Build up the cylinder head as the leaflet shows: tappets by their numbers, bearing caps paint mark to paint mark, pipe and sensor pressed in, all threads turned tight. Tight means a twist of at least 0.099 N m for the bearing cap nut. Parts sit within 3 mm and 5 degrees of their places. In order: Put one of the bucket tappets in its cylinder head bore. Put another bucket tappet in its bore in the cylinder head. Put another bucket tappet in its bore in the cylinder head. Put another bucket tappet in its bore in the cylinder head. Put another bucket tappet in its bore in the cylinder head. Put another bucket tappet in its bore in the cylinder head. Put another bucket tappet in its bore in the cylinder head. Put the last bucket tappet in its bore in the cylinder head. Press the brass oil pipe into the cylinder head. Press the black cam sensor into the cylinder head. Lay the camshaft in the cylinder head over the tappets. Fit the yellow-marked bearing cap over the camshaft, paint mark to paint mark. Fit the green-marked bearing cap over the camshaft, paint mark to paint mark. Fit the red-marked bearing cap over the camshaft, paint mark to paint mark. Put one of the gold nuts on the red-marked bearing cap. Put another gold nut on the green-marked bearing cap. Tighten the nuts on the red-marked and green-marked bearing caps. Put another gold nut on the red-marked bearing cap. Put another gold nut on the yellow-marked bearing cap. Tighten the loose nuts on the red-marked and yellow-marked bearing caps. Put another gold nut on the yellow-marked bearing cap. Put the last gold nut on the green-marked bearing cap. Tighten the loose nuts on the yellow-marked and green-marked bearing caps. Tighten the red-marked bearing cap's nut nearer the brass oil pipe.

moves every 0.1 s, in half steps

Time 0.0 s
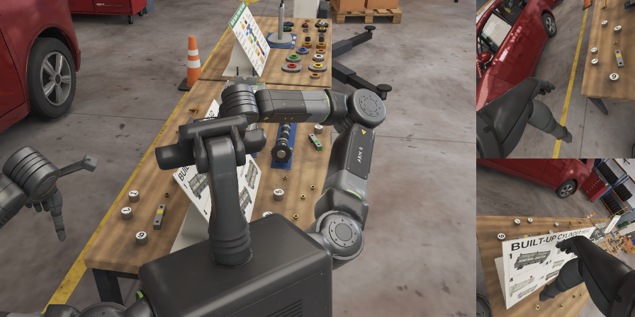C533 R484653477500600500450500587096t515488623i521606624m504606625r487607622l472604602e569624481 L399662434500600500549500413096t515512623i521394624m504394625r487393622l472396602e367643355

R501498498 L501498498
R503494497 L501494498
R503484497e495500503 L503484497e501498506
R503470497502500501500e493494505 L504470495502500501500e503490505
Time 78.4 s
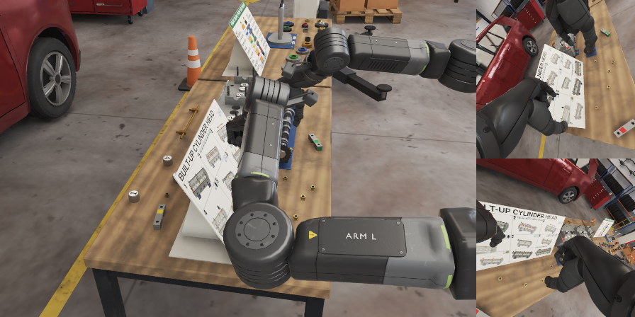C533 R529631491500600500441500580030t515516624i515578625m506543574r490541566l479539560e623593477 L507639460500600500533500406040t515491624i515416626m506456574r490460566l478461560e507613362

B474551476
B475549476
B477546478
B478544479
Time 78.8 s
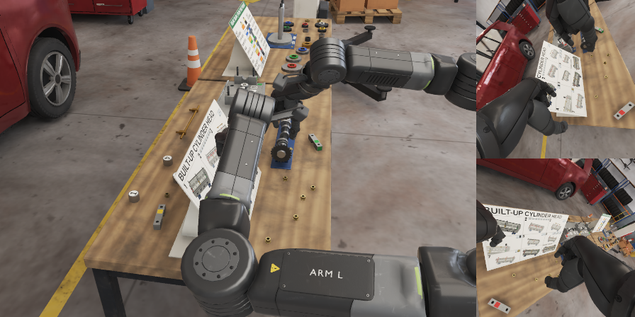C533 R526631477500600500446500584030t515516624i515578625m506543574r490541566l479539560e619593456 L501639447500600500526500404040t515491624i515416626m506456574r490460566l478461560e495613350

B479542480
B480540481
B482537482
B483534483
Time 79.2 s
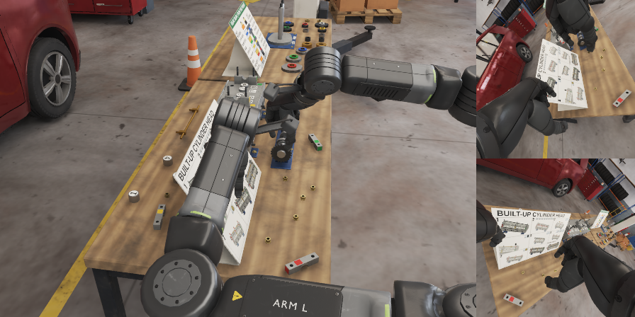C533 R523631467500600500451500587030t515516624i515578625m506543574r490541566l479539560e614593439 L497639438500600500521500402040t515491624i515416626m506456574r490460566l478461560e484613340

B484531485
B485529486
B487526488
B489523489
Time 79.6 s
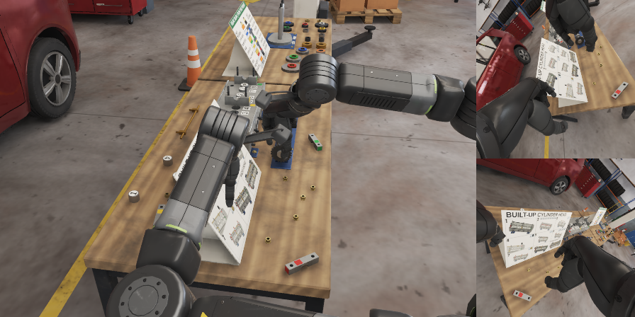C533 R520631458500600500455500589030t515516624i515578625m506543574r490541566l479539560e610593427 L493639431500600500517500401040t515491624i515416626m506456574r490460566l478461560e476613334

B490520491
B491516492
B493513493
B495510495
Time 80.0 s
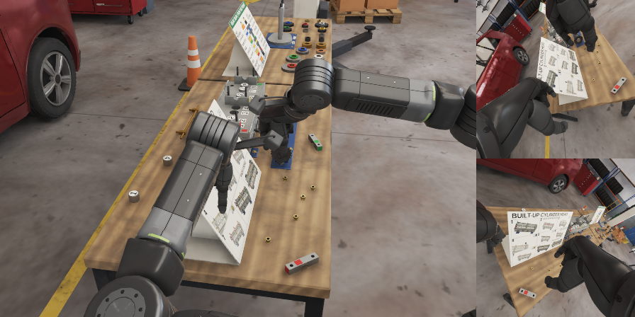C533 R518631453500600500457500590030t515516624i515578625m506543574r490541566l479539560e608593420 L490640427500600500514500401040t515491624i515416626m506456574r490460566l478461560e471613331

B496507497
B498504498
B500503499
B503504499
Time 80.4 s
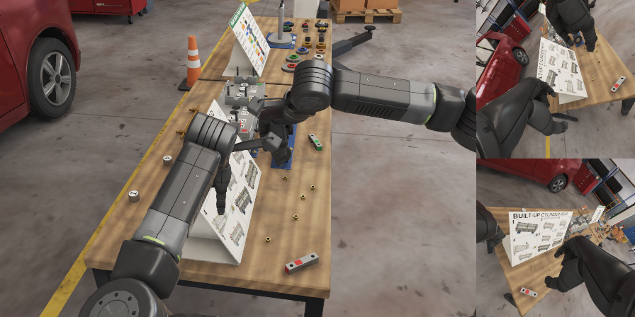C533 R518631451500600500458500591030t515516624i515578625m506543574r490541566l479539560e607593418 L490639425500600500513500401040t515491624i515416626m506456574r490460566l478461560e470613330

B507508498
B512513497
B516519496
B521524494
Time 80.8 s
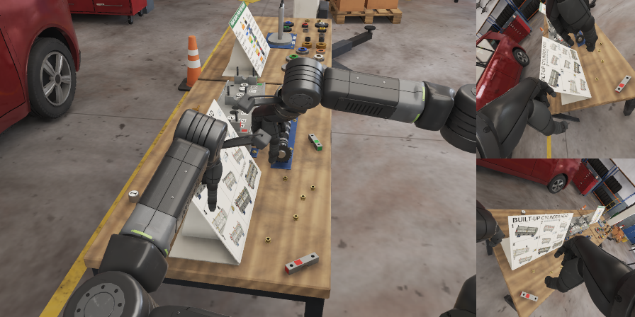C533 R513631454500600500459500591030t515516624i515578625m506543574r490541566l479539560e600593419 L484639428500600500512500401040t515491624i515416626m506456574r490460566l478461560e463613333

B525528493
B528532492
B531536491
B535540490
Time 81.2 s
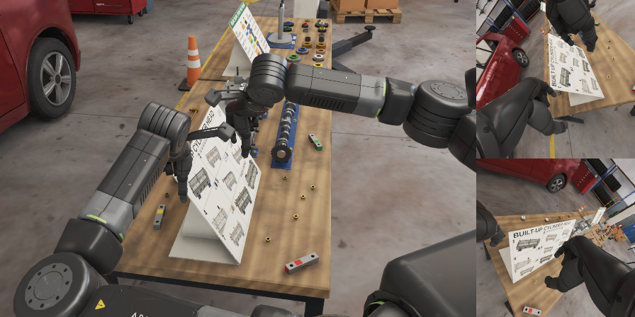C533 R498631461500600500461500592030t515516624i515578625m506543574r490541566l479539560e585594425 L469639436500600500510500400040t515491624i515416626m506456574r490460566l478461560e445613341

B538543490
B540545489
B542548488
B545551487
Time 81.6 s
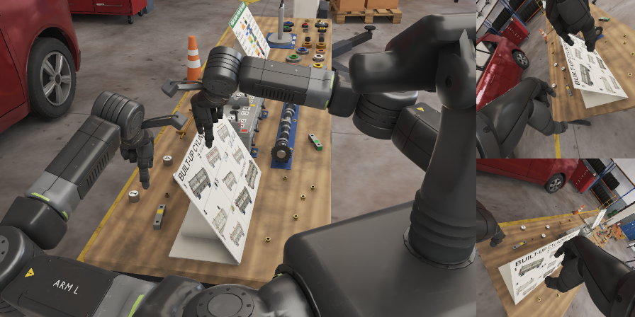C533 R477631472500600500464500593030t515516624i515578625m506543574r490541566l479539560e563593433 L447639448500600500506500400040t515491624i515416626m506456574r490460566l478461560e421613354

B546552487
B547554487
B547554487
B548555487
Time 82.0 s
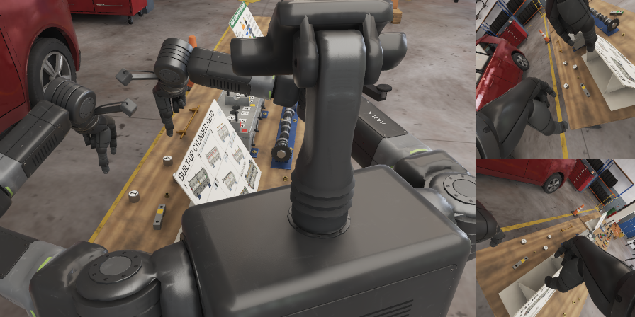C533 R453631486500600500468500595030t515516624i515578625m506543574r490541566l479539560e538593443 L422639463500600500502500400040t515491624i515416626m506456574r490460566l478461560e393613370

B547554487
B547553487
B546552487
B544550488
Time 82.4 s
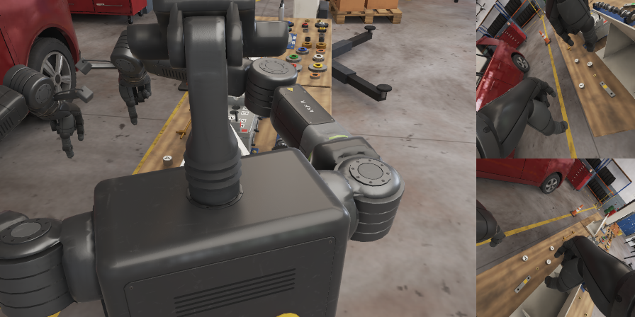C533 R430631501500600500472500596030t515516624i515578625m506543574r490541566l479539560e513593455 L398639479500600500498500400040t515491624i515416626m506456574r490460566l478461560e365613387

B542548488
B540545489
B538543490
B534539491
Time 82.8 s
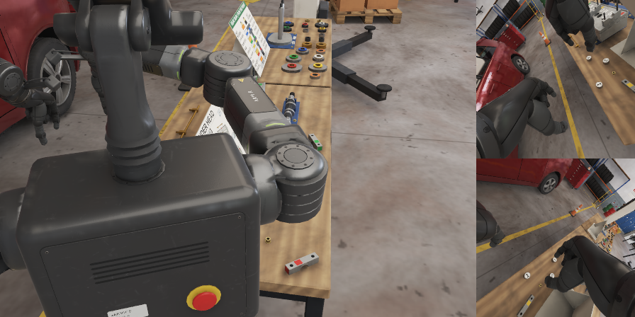C533 R410631514500600500475500597030t515516624i515578625m506543574r490541566l479539560e493593465 L378640494500600500495500400040t515491624i515416626m506456574r490460566l478461560e341613403

B531536491
B528532492
B524528493
B521524494
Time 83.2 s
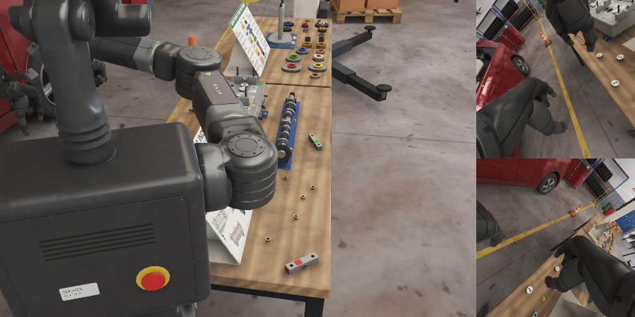C533 R397631524500600500478500597030t515516624i515578625m506543574r490541566l479539560e478593473 L364640505500600500493500400040t515491624i515416626m506456574r490460566l478461560e325613415

B516518495
B512513497
B507509498
hold
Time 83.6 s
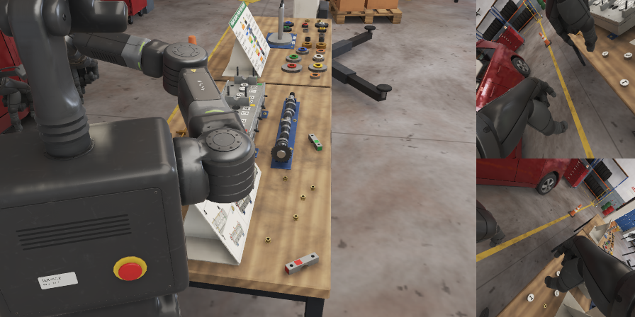C533 R391631529500600500479500598030t515516624i515578625m506543574r490541566l479539560e472593477 L358640510500600500492500400040t515491624i515416626m506456574r490460566l478461560e318613420

hold
hold
hold
hold
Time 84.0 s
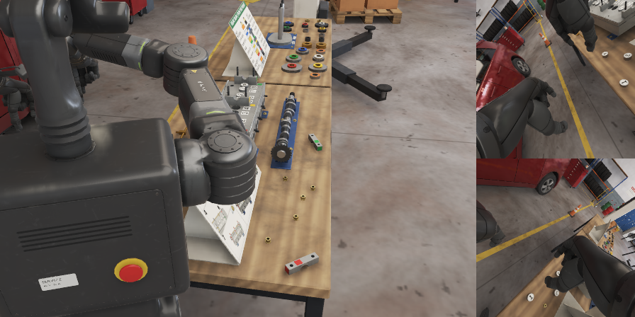C533 R392631528500600500479500598030t515516624i515578625m506543574r490541566l479539560e471593477 L359639509500600500491500400040t515491624i515416626m506456574r490460566l478461560e318613420

hold
hold
hold
hold
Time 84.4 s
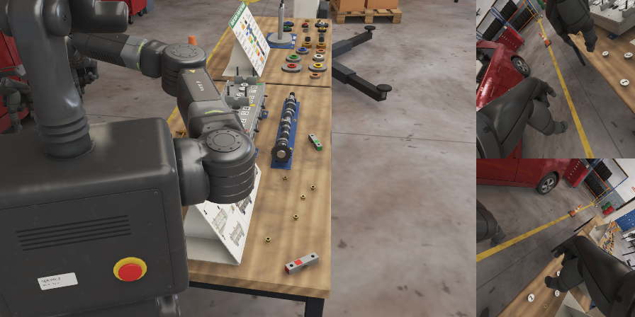C533 R391631529500600500479500598030t515516624i515578625m506543574r490541566l479539560e471593477 L358640509500600500492500400040t515491624i515416626m506456574r490460566l478461560e318613420

hold
hold
L517514501500496500500
L533530504500492500500
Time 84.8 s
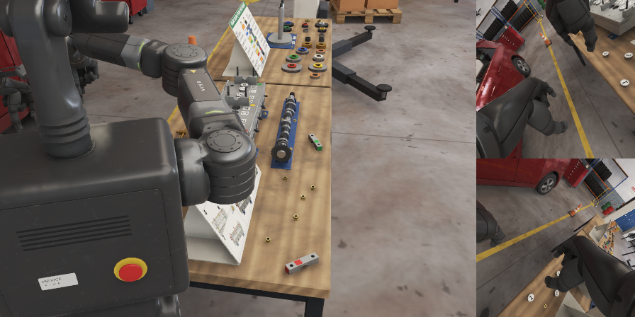C533 R391631529500600500479500598030t515516624i515578625m506543574r490541566l479539560e471593477 L359641510500600500493500400040t515491624i515416626m506456574r490460566l478461560e318614420

L552550509500486500500
L564562510500482500500
L572570512500482500500
L572572512502482501500
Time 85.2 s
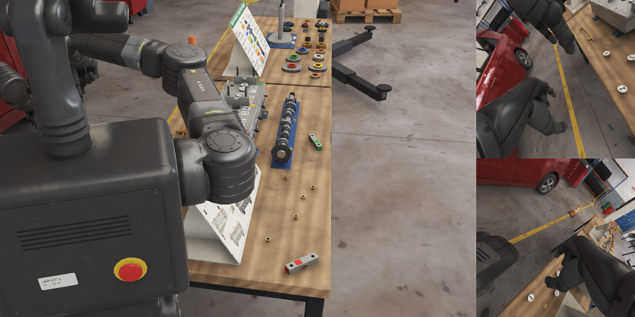C533 R391631529500600500479500598030t515516624i515578625m506543574r490541566l479539560e471593477 L369652512500600500503500400040t515491624i515415626m506456574r490460566l478461560e324620427

L571570511502482501500
L571570511500480500500
L572570512500480500500e557534538
L572572512502480501500e561534536
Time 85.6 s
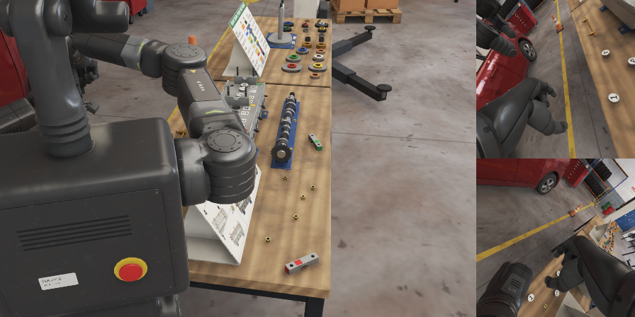C533 R391631529500600500479500598030t515516624i515578625m506543574r490541566l479539560e471593477 L386669515500600500519500402040t515491624i515415626m506456574r490460566l478461560e335628434

L572570512502482501500
L571572511500482500500
L572570512500480500500
L571570511502480501500
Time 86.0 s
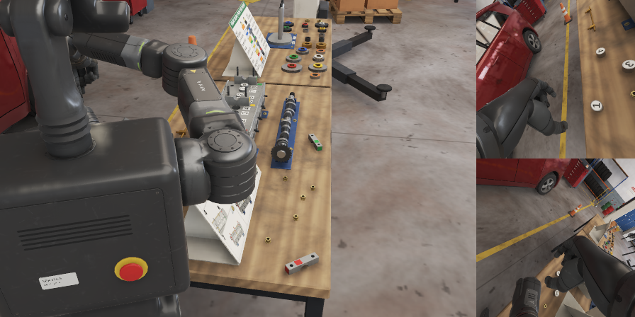C533 R391631529500600500479500598030t515516624i515578625m506543574r490541566l479539560e471593477 L401685518500600500533499405040t515491624i515415626m506456574r490460566l478461560e350637441

L569570510502482501500
L564564510502484501500e579524517
L549546509500486500500
L535532505500490500500
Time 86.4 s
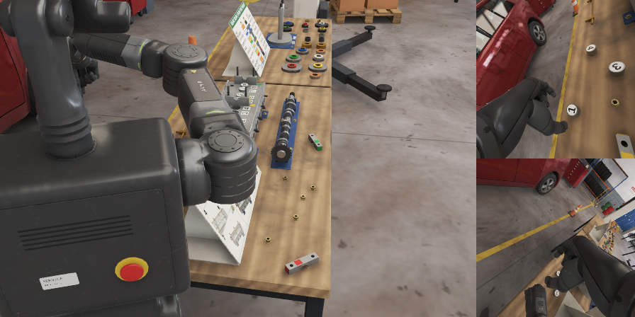C533 R391631529500600500479500598030t515516624i515578625m506543574r490541566l479539560e471593477 L415699521500600499544500410040t515491624i515415626m506456574r490460566l478461560e367642445

L517516501
hold
hold
hold
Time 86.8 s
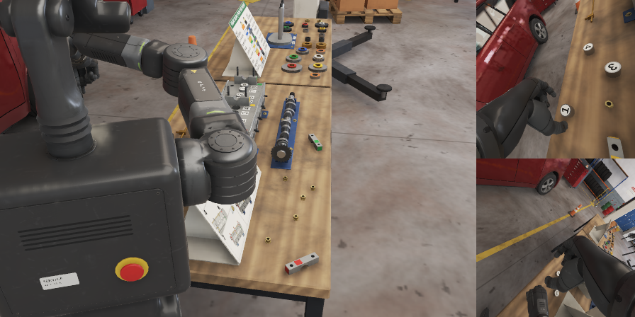C533 R391631529500600500479500598030t515516624i515578625m506543574r490541566l479539560e471593477 L417701521500600500546500411040t515491624i515415626m506456574r490460566l478461560e370643445

hold
L498496499
hold
hold
hold
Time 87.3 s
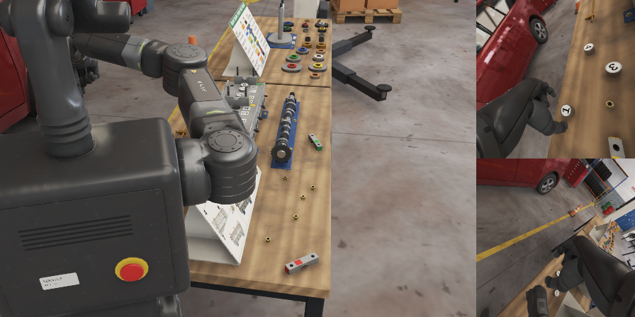C533 R391631529500600500479500598030t515516624i515578625m506543574r490541566l479539560e471593477 L416701521500600500546500411040t515491624i515415626m506456574r490460566l478461560e370643445

Re498490499
Re501472496
Re501458493
Re498454490
